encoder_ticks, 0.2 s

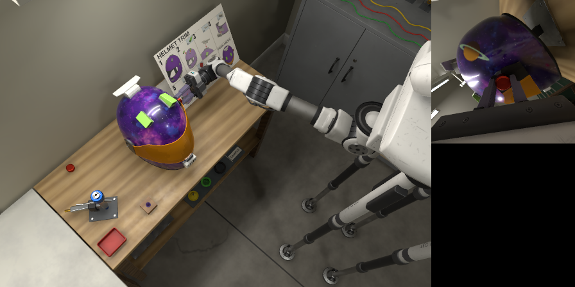R joints -8 96 141 59 -56 -108 166, 900 92 933, 18 98 -5, -45 4 -89, 30. Torso joints 653. Base. Camera 438 711 2083, 18 -41 -89, -86 -51 5
1962,3140,3647,2721,1415,816,3933,30,653,0,0,2048

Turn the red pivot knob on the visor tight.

1958,3143,3642,2727,1410,818,3931,0,653,0,0,2048
